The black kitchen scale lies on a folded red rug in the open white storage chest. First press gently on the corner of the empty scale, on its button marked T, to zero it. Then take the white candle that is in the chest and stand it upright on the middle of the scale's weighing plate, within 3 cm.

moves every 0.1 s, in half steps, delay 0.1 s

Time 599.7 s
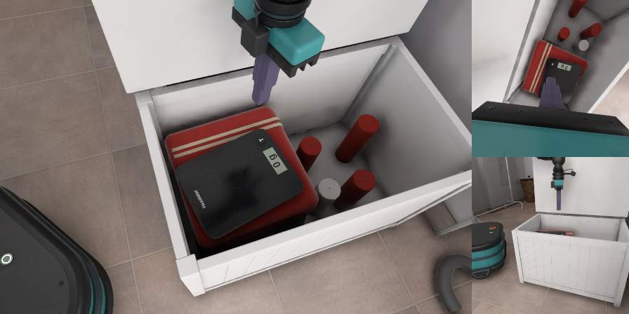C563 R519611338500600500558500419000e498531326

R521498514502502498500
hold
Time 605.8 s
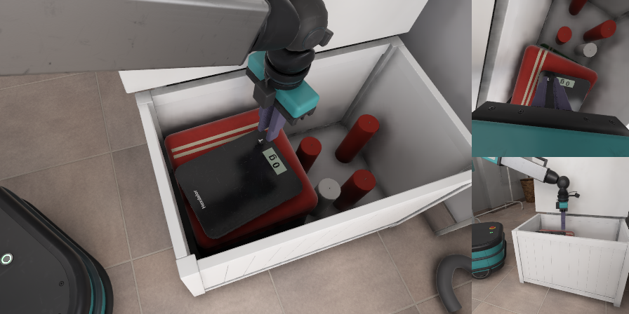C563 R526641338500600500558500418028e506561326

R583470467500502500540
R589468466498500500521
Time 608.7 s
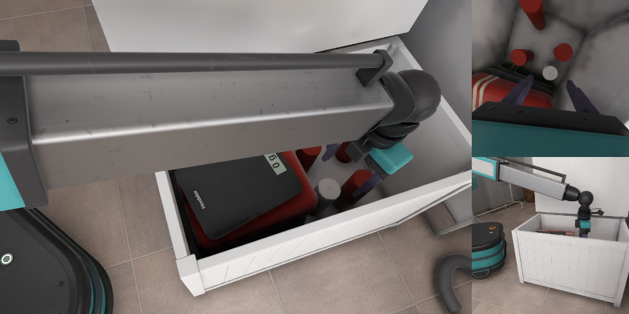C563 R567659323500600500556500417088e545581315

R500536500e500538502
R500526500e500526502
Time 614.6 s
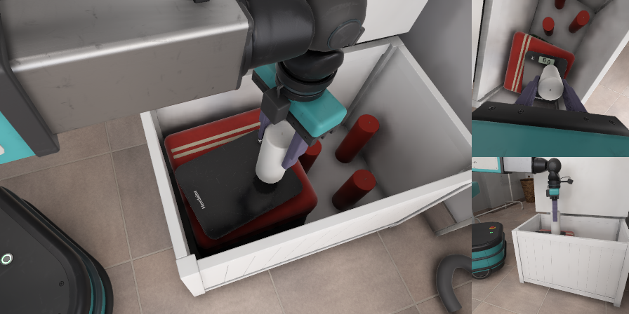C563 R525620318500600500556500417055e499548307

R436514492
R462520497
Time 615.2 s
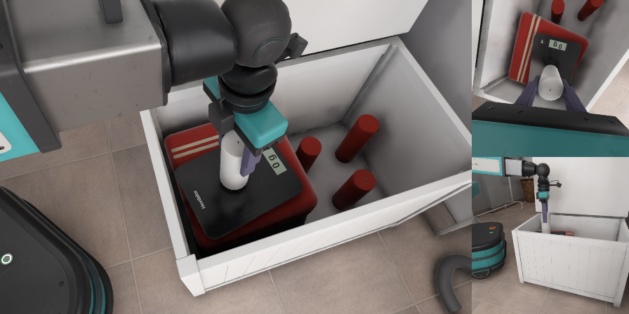C563 R508625316500600500556500417055e485552305

hold
R500500500
R500506500
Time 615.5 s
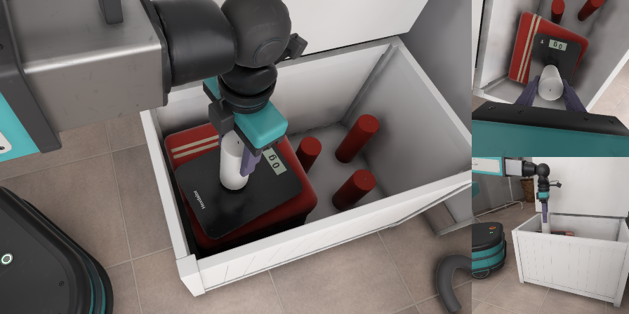C563 R508625316500600500556500417055e485552305

R500510500
R500510500
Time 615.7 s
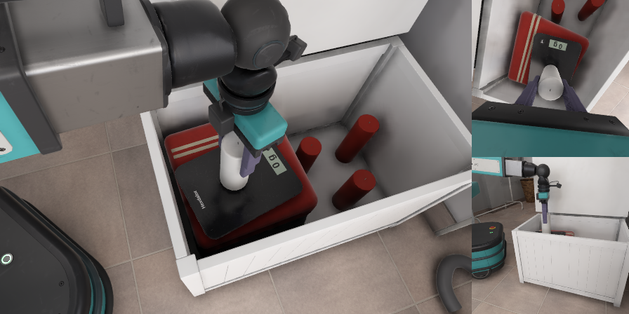C563 R508626316500600500556500417055e485552305

R500508500
R500506500
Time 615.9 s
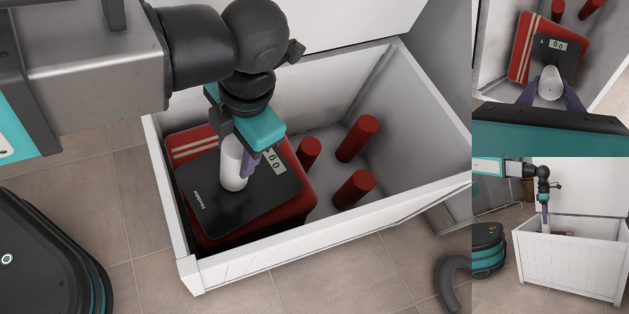C563 R508627316500600500556500417055e485554305

R500504500
R500506500
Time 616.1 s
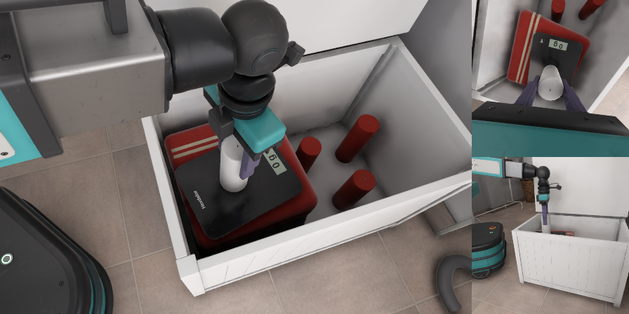C563 R508628316500600500556500417055e485554305

R500506500
R500508500
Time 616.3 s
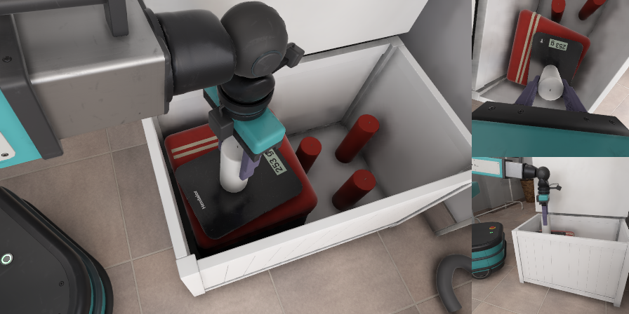C563 R508629316500600500556500417055e485555305

R500498500
hold
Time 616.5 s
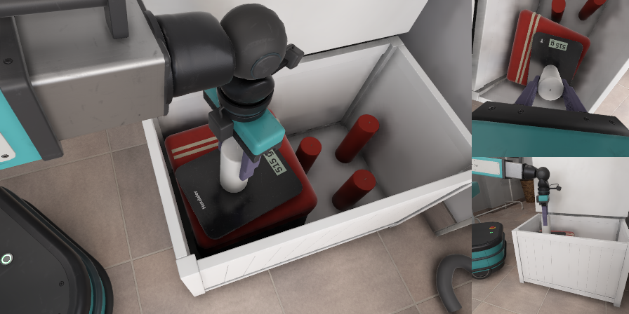C563 R508629316500600501556500417055e485555305

R500498500
hold
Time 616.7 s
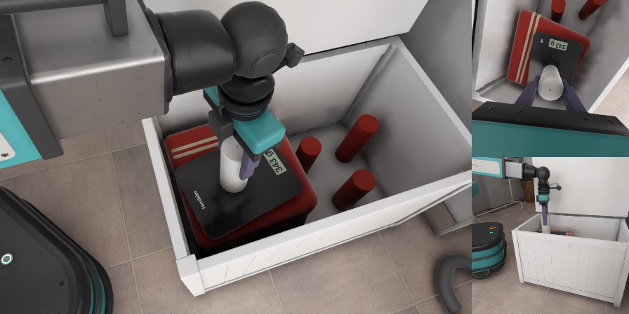C563 R507629316500600500556500417055e485555305

hold
hold
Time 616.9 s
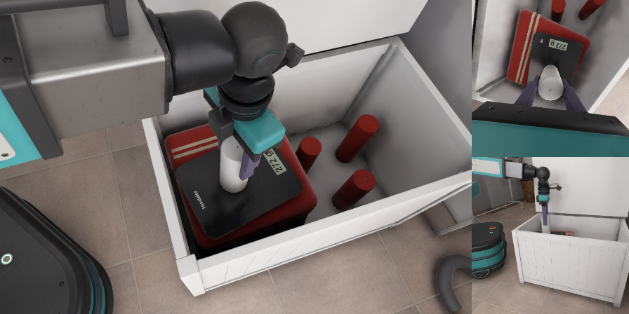C563 R508629316500600500556500417055e485555305

R500502500500500500540
R500502500500500500540
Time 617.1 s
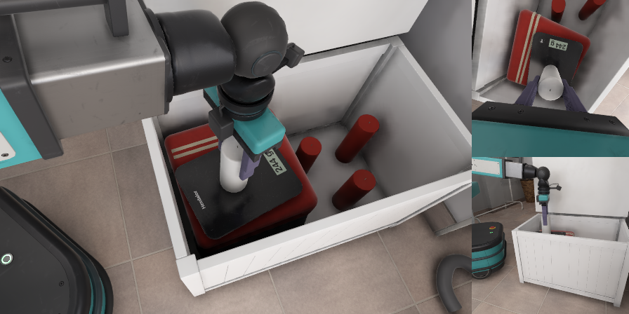C563 R508629316500600500556500417055e485555305

R500500500500500500540
R500500500500500500540
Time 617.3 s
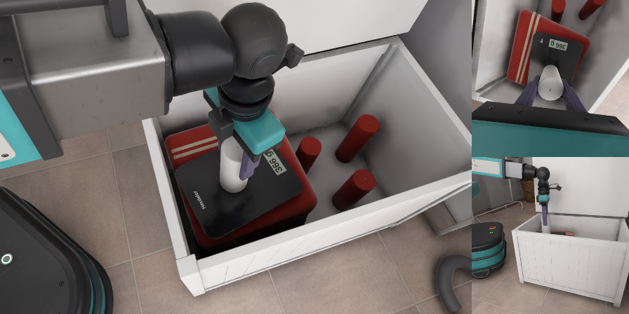C563 R508629316500600500556500417055e485555305

R500500500500500500540
R500500500500500500540
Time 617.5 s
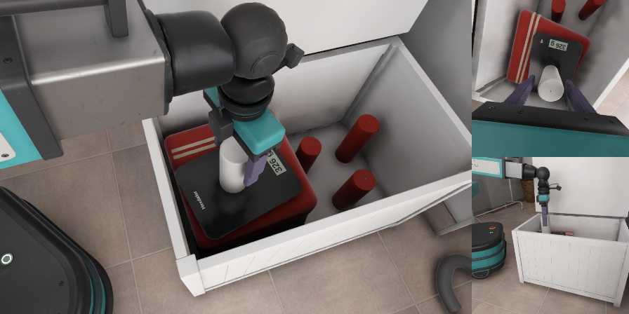C563 R508629316500600500556500417092e485555305

R500500500500500500533
hold
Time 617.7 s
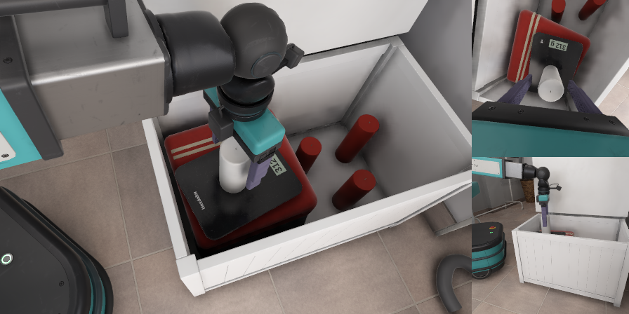C563 R508629316500600500556500417095e485555305

hold
hold
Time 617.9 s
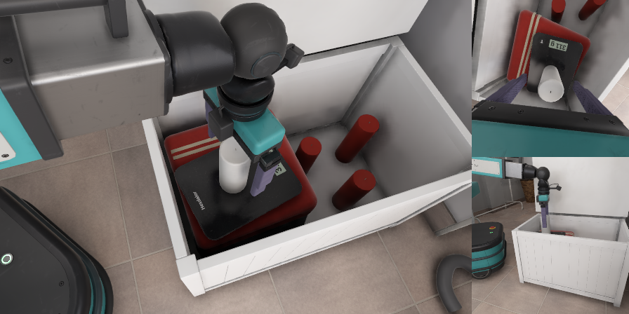C563 R508629316500600500556500417128e485555305

R500496500
R500486500
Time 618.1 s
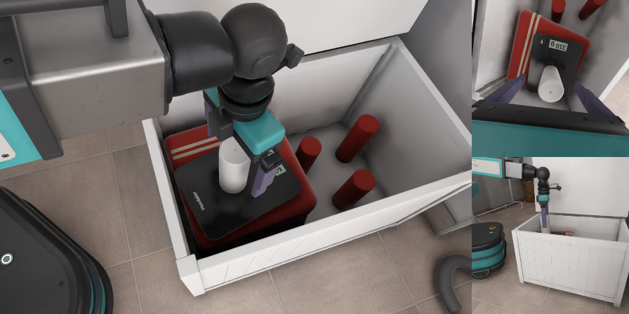C563 R508629316500600500556500417128e485555305

R500470500
R500450500
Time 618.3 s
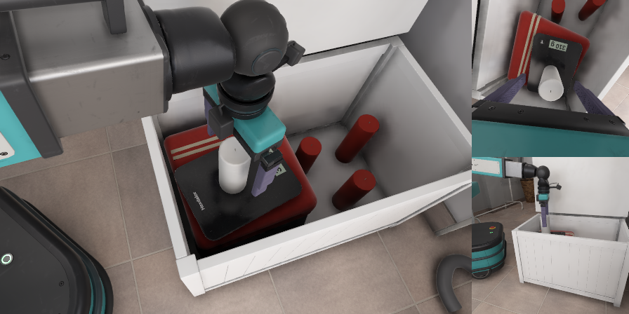C563 R508627316500600500556500417128e485554305

R500434500
R500420500
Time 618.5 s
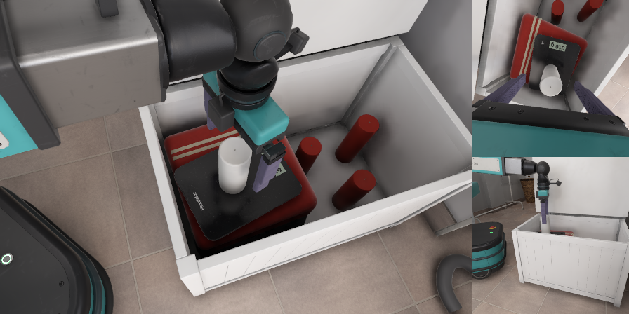C563 R508621316500600501556500417128e485550305

R500414500
R500418500
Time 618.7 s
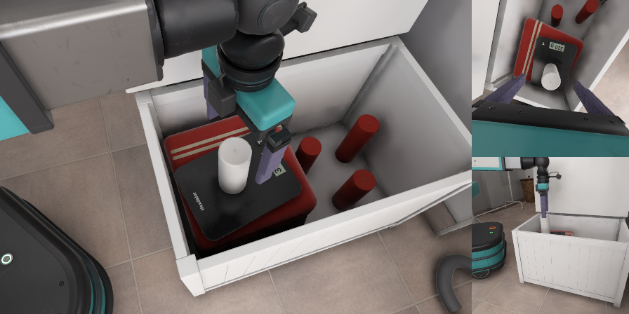C563 R508612316500600501556500417128e485543304

R500432500
R500454500
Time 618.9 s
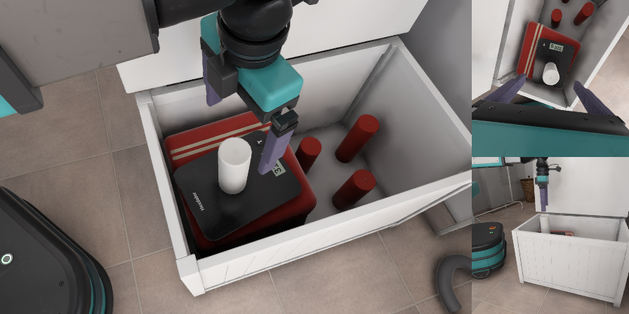C563 R508605316500600501556500417128e485535304

R500472500
hold
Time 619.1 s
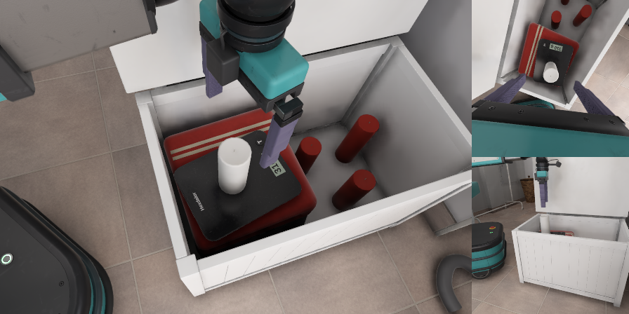C563 R507600315500600500556500417128e485531304

hold
hold
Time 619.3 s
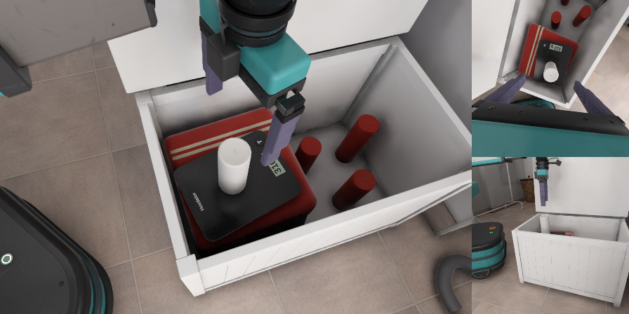C563 R508598316500600500556500417128e485529304

R500500500
hold
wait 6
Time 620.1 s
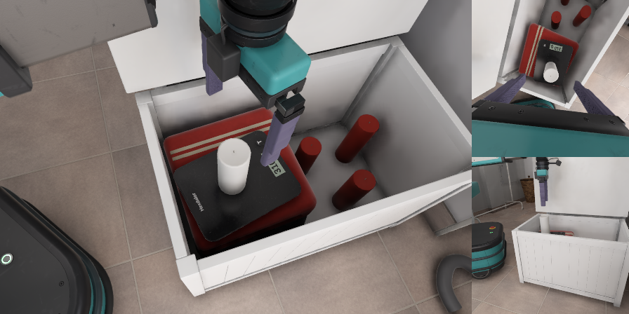C563 R508598316500600500556500417128e485529304

hold
hold
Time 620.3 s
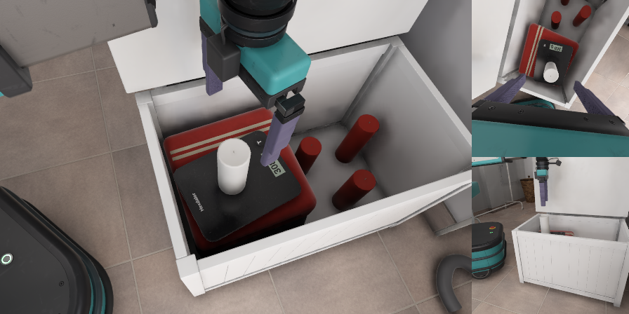C563 R508598316500600500556500417128e485529304

hold
hold
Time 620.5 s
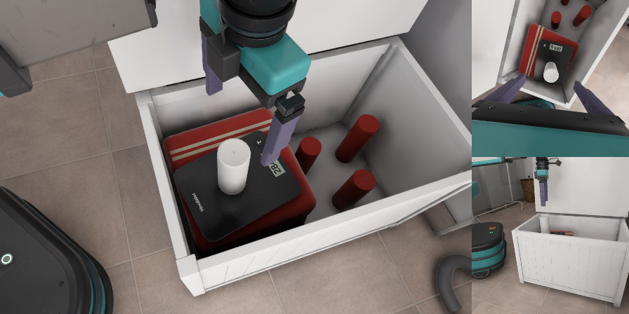C563 R508598315500600500556500417128e485529304

hold
hold
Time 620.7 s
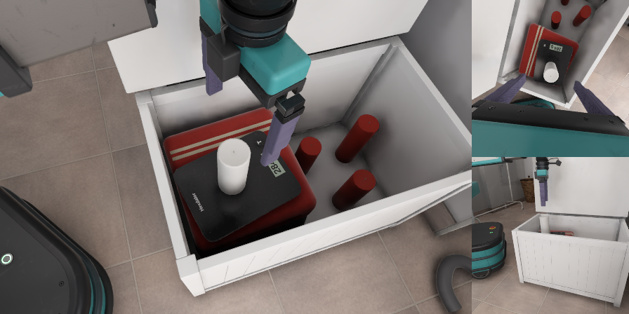C563 R508598316500600500556500417128e485529304

done
